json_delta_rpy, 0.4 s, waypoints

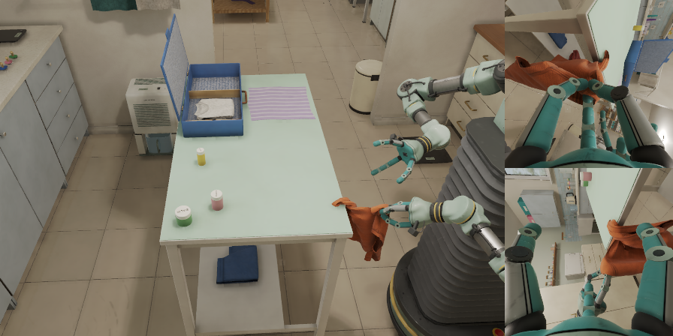R 464 -69 951, 90 41 -17, -34 39 -85, 142, tips 0 -82 146, 71 41 146, -71 41 147. L 486 83 880, 71 -48 -51, 65 17 74, 2, tips 0 6 148, 8 -5 148, -9 -7 148. Base. Camera 944 952 1855, -2 -75 -66, -100 4 -1

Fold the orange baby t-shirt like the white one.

{"right": {"position": {"x": -0.4, "y": -1.1, "z": 0.2}, "rotation": {"roll": 0.1, "pitch": -0.1, "yaw": -0.2}, "thumb": {"thumb_x": 0.0, "thumb_y": -0.3, "thumb_z": -0.1}, "index": {"index_x": 0.8, "index_y": 0.2, "index_z": -0.2}, "middle": {"middle_x": -0.8, "middle_y": 0.5, "middle_z": -0.7}}, "left": {"position": {"x": 19.6, "y": -10.7, "z": 70.0}, "rotation": {"roll": 5.1, "pitch": 7.6, "yaw": 0.9}, "grip": 0.34, "thumb": {"thumb_x": 0.0, "thumb_y": -33.7, "thumb_z": -24.9}, "index": {"index_x": -36.9, "index_y": 22.2, "index_z": -37.0}, "middle": {"middle_x": 39.0, "middle_y": 24.1, "middle_z": -38.4}}, "base": {"forward": -0.1, "left": 0.0, "turn_left": 0.0}}
